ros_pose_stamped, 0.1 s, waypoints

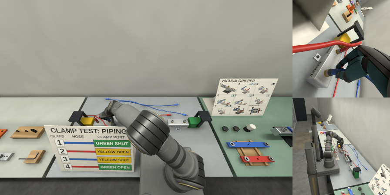R 350 421 98, 18 -1 -98, 11 99 1, 1, tips 5 29 104, 14 45 105, 5 39 53. Base. Camera 17 158 701, 66 0 -75, -1 -100 0
pose: {position: {x: 0.3497, y: 0.4213, z: 0.0977}, orientation: {x: 0.055, y: 0.995, z: -0.002, w: 0.088}}
gripper: {position: 0.0005}
thumb: {thumb_x: 0.0051, thumb_y: 0.0287, thumb_z: 0.1037}
index: {index_x: 0.0143, index_y: 0.0446, index_z: 0.1047}
middle: {middle_x: 0.0050, middle_y: 0.0390, middle_z: 0.0534}
base: {forward: 0.0000, left: 0.0000, turn_left: 0.000}

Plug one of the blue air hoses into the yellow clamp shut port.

pose: {position: {x: 0.3498, y: 0.4211, z: 0.0920}, orientation: {x: 0.054, y: 0.995, z: -0.004, w: 0.086}}
gripper: {position: 0.0000}
thumb: {thumb_x: 0.0176, thumb_y: 0.0634, thumb_z: 0.0853}
index: {index_x: 0.0209, index_y: 0.0142, index_z: 0.0844}
middle: {middle_x: 0.0049, middle_y: 0.0384, middle_z: 0.0547}
base: {forward: -0.0001, left: 0.0001, turn_left: 0.000}
